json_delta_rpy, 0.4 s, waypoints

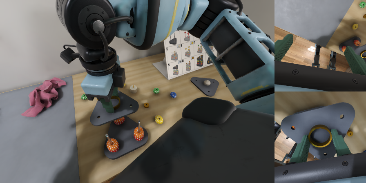R 399 -105 178, 0 -1 -100, 71 -70 0, 46. L 515 185 387, 0 0 -100, 0 -100 0, 110. Base. Head -38 48. Camera 205 -48 431, 53 -41 -75, -61 -79 0

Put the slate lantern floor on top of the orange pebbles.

{"right": {"position": {"x": -45.3, "y": 4.3, "z": -4.7}, "rotation": {"roll": 0.3, "pitch": 0.3, "yaw": 0.4}, "grip": 0.33}, "left": {"position": {"x": -0.1, "y": -0.1, "z": 0.2}}, "base": {"forward": -0.1, "left": 0.1, "turn_left": 0.0}}
